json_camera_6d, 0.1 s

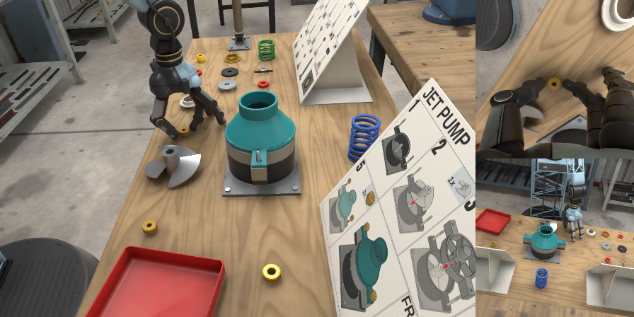R -137 -80 946, 9 78 62, 81 -41 41, 32, tips 0 -30 175, 30 95 176, 0 25 178, -30 94 177. Base. Camera 536, -9 -78 -62
{"arm": {"position": [-0.137, -0.080, 0.946], "rotation": [-0.578, -0.464, 0.671, 0.812, -0.413, 0.413], "gripper": 0.032, "thumb": [0.000, -0.030, 0.175], "index": [0.030, 0.095, 0.176], "middle": [0.000, 0.025, 0.178], "ring": [-0.030, 0.094, 0.177]}, "base": [0.000, 0.000, 0.000]}

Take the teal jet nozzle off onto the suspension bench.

{"arm": {"position": [-0.137, -0.080, 0.946], "rotation": [-0.578, -0.464, 0.671, 0.812, -0.413, 0.413], "gripper": 0.035, "thumb": [0.000, -0.031, 0.175], "index": [0.030, 0.112, 0.167], "middle": [0.000, 0.028, 0.178], "ring": [-0.030, 0.113, 0.167]}, "base": [0.000, 0.000, 0.000]}
